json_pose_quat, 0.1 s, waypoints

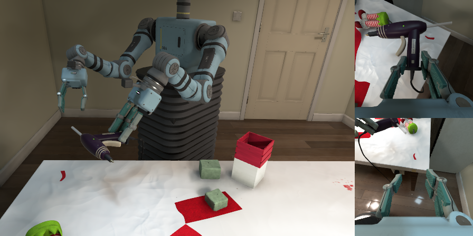R 607 8 141, 49 61 -63, 80 -60 4, 58. L 610 290 144, 61 -15 -78, -24 -97 1, 35. Camera 987 814 485, -69 -59 -42, -66 75 5
{"right": {"position": [0.607, 0.008, 0.141], "rotation": [0.178, -0.803, -0.409, -0.394], "gripper": 0.058}, "left": {"position": [0.610, 0.290, 0.144], "rotation": [0.043, 0.937, -0.112, 0.329], "gripper": 0.035}}

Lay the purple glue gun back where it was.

{"right": {"rotation": [0.176, -0.804, -0.410, -0.394]}, "left": {"position": [0.594, 0.369, 0.104], "rotation": [0.006, 0.954, 0.020, 0.298], "gripper": 0.018}}
